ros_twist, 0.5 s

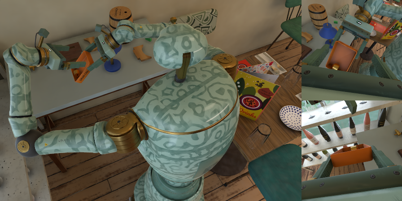R 496 155 1112, 22 84 -49, 97 -25 2, 90. L 474 212 1186, 8 -85 -52, -100 -8 -1, 110. Base. Camera -261 411 1850, 46 -37 -81, -61 -79 2

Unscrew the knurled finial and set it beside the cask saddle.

right_twist: {linear: {x: 0.000, y: 0.000, z: 0.000}, angular: {x: 0.00, y: 0.00, z: 0.00}}
right_gripper: {position: 0.080}
left_twist: {linear: {x: 0.000, y: 0.000, z: 0.000}, angular: {x: 0.00, y: 0.00, z: 0.00}}
left_gripper: {position: 0.110}
cmd_vel: {linear: {x: 0.104, y: -0.057}, angular: {z: 0.017}}
